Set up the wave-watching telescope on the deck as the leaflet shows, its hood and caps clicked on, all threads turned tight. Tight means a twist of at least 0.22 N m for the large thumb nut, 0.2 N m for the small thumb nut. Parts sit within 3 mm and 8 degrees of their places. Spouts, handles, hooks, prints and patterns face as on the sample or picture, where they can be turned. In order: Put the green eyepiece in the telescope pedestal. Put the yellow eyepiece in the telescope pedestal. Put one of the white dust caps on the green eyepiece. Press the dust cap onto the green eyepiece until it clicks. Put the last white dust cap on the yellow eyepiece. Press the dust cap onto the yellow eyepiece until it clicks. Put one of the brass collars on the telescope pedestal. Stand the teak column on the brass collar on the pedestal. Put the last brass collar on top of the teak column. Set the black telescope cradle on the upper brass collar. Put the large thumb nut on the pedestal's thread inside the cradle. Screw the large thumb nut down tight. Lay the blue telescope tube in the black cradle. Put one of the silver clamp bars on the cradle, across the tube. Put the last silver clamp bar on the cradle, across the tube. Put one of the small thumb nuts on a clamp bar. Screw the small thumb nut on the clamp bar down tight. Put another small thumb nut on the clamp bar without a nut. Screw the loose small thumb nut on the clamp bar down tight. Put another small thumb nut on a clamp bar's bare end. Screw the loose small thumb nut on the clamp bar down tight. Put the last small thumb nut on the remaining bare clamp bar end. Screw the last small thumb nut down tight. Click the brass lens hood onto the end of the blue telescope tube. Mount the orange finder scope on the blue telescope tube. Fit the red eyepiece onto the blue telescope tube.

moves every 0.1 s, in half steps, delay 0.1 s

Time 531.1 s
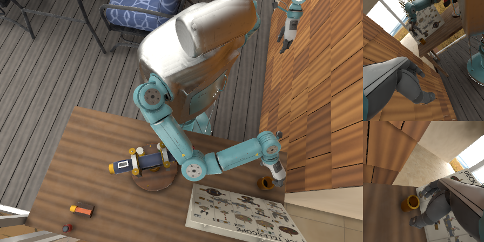C571 R596747278499600501556501417072t515503625i524591625m506590625e513716280 L621727427500600500497500600033t515486624i515420625m506456574e564665486

hold
hold
R502500499500506500500
R505502496500516500500
R509504491499526498500
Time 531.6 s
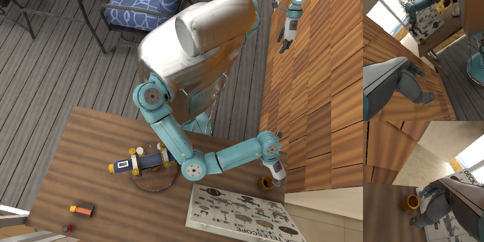C571 R596747278499600500555501417072t515503625i524591625m506590625e513716281 L621728427500600500497500600033t515486624i515420625m506456574e564665486

R512506488499532498500
R517512484500534500500
R520518480500536500500
R521524479498536501500e538482527
R521528479498536501500e537474523
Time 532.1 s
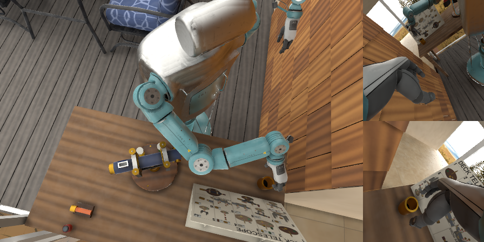C571 R600749274500600501530501405072t515503625i524591625m506590625e521715287 L621728427500600500497500600033t515486624i515420625m506456574e564665486

R518528481499534498500e537472523
R513528485499534498500e533474525
R507526492499526498500e525480522
R503524497498516501500e515490515
R502516499e508496507
